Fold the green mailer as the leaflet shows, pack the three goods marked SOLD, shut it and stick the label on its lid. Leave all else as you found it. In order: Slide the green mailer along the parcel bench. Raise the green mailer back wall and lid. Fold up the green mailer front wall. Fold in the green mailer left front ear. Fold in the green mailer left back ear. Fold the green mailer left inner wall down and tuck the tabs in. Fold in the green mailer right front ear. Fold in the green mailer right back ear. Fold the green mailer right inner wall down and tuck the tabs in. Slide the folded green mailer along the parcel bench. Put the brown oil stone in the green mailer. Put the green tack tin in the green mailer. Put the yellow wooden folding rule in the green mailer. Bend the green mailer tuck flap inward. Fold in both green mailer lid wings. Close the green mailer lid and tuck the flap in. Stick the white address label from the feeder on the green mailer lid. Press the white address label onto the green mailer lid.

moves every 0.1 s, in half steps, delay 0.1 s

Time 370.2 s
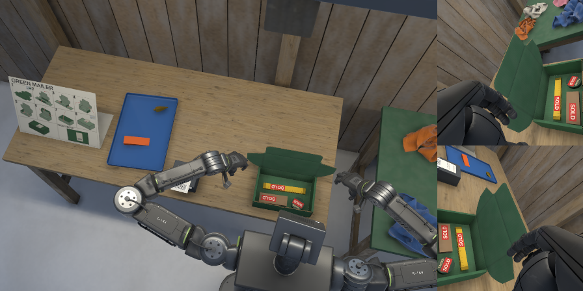C564 R603859381495600503447495585057t513504605i517574606m503573605r489573602l477575591e666827294 L507858398500600500418500443031t513483605i518439606m503439606r489438602l477437592e418815341

R426532562552526571500t500505500i500498500m500499500r500496500
R424534566558522569500t500499500i501500500m500498500r500498500l499499500
R420534556561520562500t500499500i500499500m500499500r500497500l499498500
R414532536562524544500t500509499i500493499m500497500 L508502474
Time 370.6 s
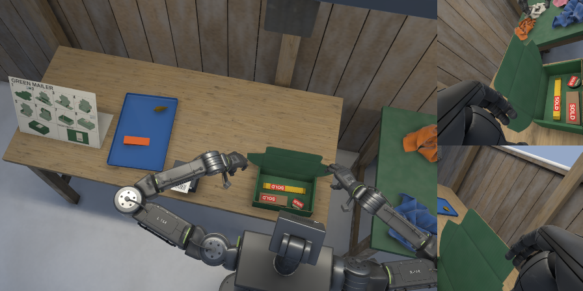C564 R592863394464587533470456585045t513510605i518569606m503568605r489567602l477569592e665834294 L507858398500600500417500444031t513483605i518439606m503439606r489438602l477437592e418815341

R418528520557536527500t500502500i500498500m500498500l500499500
R421524518552554509500t500505500i500497500m500497500
R425518530541568495500t500498500i500501500m500499500
R434514549526578481500
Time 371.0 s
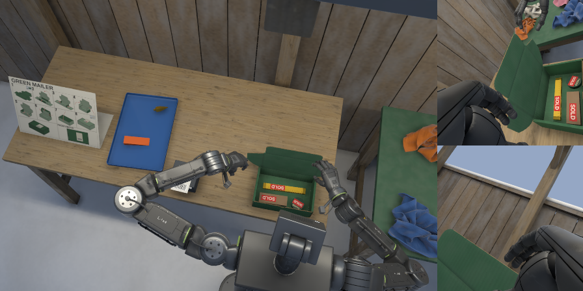C564 R580867402464567565494429570037t513515605i518564606m503565605r489566602l477568592e650867294 L508858398500600500418500443031t513483605i518439606m503439606r489438602l477437592e418815341

R446508565511578475500
R464500576494566472500
R484496579485550473500
R496506562487530482500
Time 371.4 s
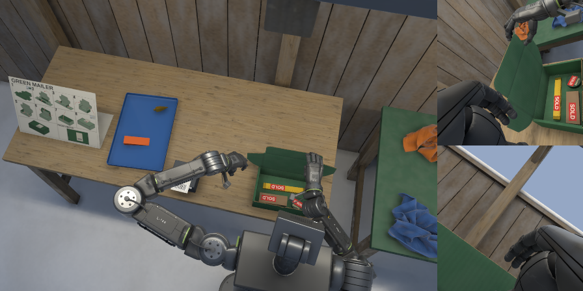C564 R574869414502566575512425565039t513513604i517565605m503565605r489566602l477568592e617891303 L507858398500600500417500444031t513483605i518439606m503439606r489438602l477437592e418815341

R501520542497516490500
R500528517517506493500
R497532500536502491500e487500509
R495528486549500489500
